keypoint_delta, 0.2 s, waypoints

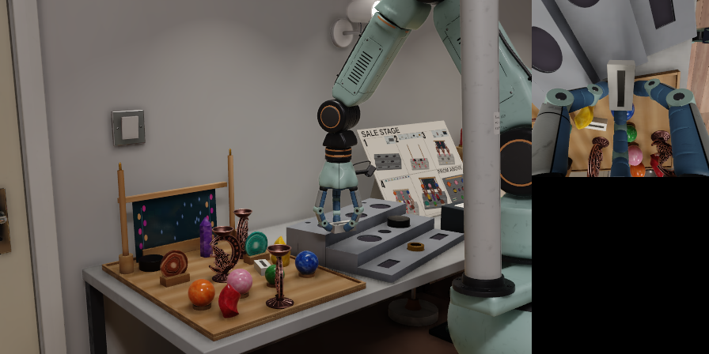R 158 351 1301, 0 100 6, -6 6 -100, 30, tips 0 -22 146, 21 12 146, -20 11 146. Base. Camera 469, 0 18 98, 100 2 0

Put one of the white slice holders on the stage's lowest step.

R548517495493501487506499517t500508497i489494495m511494495
